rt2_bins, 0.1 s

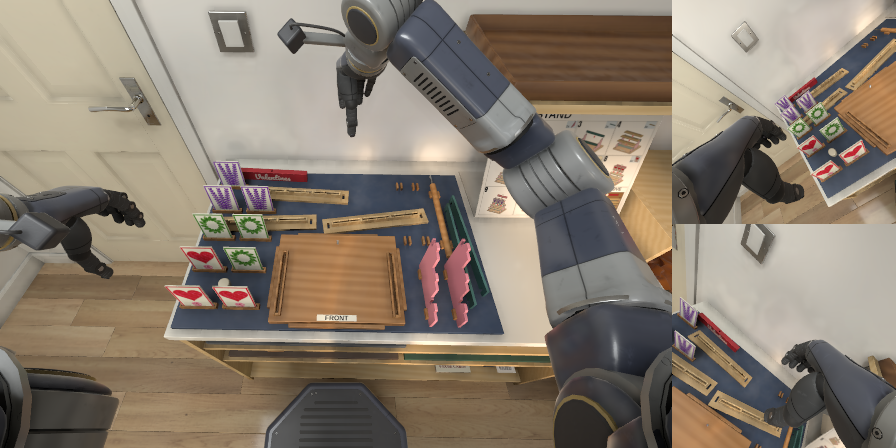R 586 -22 363, 0 -1 -100, 99 10 0, 73, tips 15 3 125, 21 90 126, 4 93 125, -12 93 122, -28 94 107. L 330 324 316, 0 0 -100, -100 8 0, 73, tips 15 -3 125, 21 -90 126, 4 -93 125, -12 -93 122, -28 -94 107. Base. Head 0 54. Camera 106 2 682, 58 0 -81, 0 -100 0

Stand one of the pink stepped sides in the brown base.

0 121 121 120 129 128 142 117 128 132 128 128 126 128 128 125 128 128 125 128 128 124 128 131 122 122 128 129 117 116 128 124 128 128 130 128 128 131 128 128 131 128 128 132 128 128 128 128 128 128
